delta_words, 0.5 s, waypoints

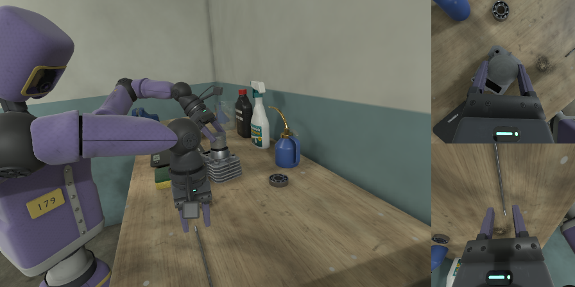R -68 288 366, 0 100 0, -96 0 -26, 32. L -16 205 664, 56 76 -33, -50 0 -86, 51. Camera 345, -3 33 94, 99 10 0

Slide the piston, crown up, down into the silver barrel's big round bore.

R right 0 L right 1 down 4 close 10
